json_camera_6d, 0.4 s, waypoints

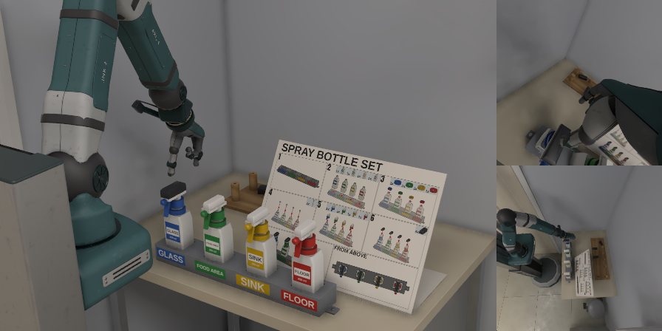R -150 1 1768, -16 91 39, 58 -23 78, 51, tips 15 2 124, 15 92 125, 6 44 73. Base. Camera 889, -4 -93 -38
{"arm": {"position": [-0.150, 0.001, 1.768], "rotation": [-0.802, -0.350, 0.484, 0.575, -0.235, 0.783], "gripper": 0.051, "thumb": [0.015, 0.002, 0.124], "index": [0.015, 0.092, 0.125], "middle": [0.006, 0.044, 0.073]}, "base": [0.000, 0.000, 0.000]}

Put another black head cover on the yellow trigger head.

{"arm": {"position": [-0.056, 0.010, 1.882], "rotation": [-0.801, -0.298, 0.519, 0.579, -0.165, 0.799], "gripper": 0.051, "thumb": [0.016, 0.001, 0.124], "index": [0.015, 0.092, 0.125], "middle": [0.006, 0.044, 0.074]}, "base": [0.000, 0.000, 0.000]}
